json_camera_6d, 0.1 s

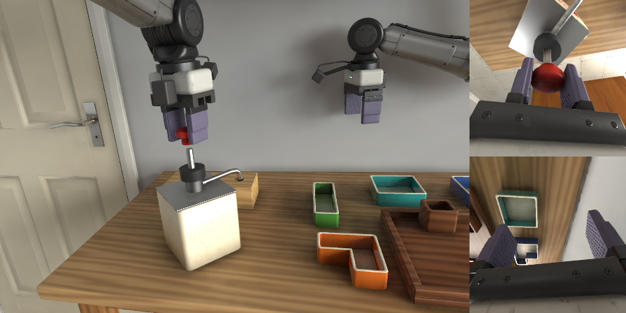R 300 -103 757, 8 94 33, -2 -33 94, 94. L -80 -39 538, 8 94 33, 81 13 -57, 38. Base. Camera 361, -8 -94 -33
{"right": {"position": [0.300, -0.103, 0.757], "rotation": [-0.996, 0.085, 0.005, -0.023, -0.330, 0.944], "gripper": 0.094}, "left": {"position": [-0.080, -0.039, 0.538], "rotation": [0.576, -0.313, 0.755, 0.813, 0.125, -0.568], "gripper": 0.038}, "base": [0.000, 0.000, 0.000]}

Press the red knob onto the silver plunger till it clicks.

{"right": {"position": [0.300, -0.103, 0.757], "rotation": [-0.996, 0.085, 0.005, -0.023, -0.330, 0.944], "gripper": 0.094}, "left": {"position": [-0.080, -0.035, 0.540], "rotation": [0.576, -0.312, 0.755, 0.813, 0.126, -0.568], "gripper": 0.027}, "base": [0.000, 0.000, 0.000]}
